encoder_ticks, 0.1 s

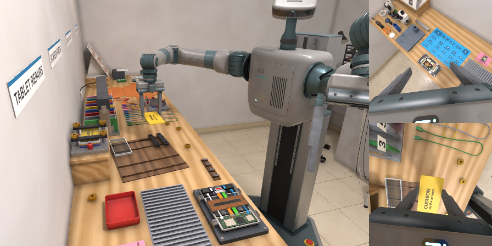R joints 89 79 -85 123 -88 92 -33, 454 -444 877, 0 1 -100, -97 23 0, 74. L joints -12 123 19 108 -84 70 -117, 576 539 1103, 41 25 -88, 52 -85 0, 128. Torso joints 603. Base. Camera 1042 697 1361, -53 -76 -39, -82 57 1
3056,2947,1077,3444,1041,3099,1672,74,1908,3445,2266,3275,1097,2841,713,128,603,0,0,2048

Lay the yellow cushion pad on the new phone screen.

3045,3052,1086,3436,1041,3103,1566,68,1907,3446,2266,3275,1097,2841,713,128,603,0,0,2048
